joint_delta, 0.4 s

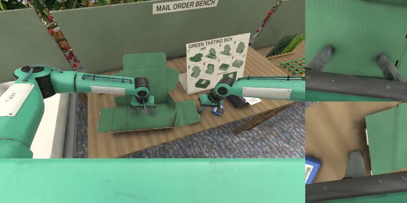R joints 89 58 -120 110 89 -51 44, 493 -278 15, -2 24 -97, -9 97 24, 0. L joints 75 25 -102 105 74 -76 83, 484 49 15, -4 0 -100, -1 100 0, 100. Torso joints 635. Base. Head 0 55. Camera 125 -1 635, 57 0 -82, 0 -100 0

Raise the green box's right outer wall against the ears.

R494500507496520505485501 L494498497494501505493499 B500500500
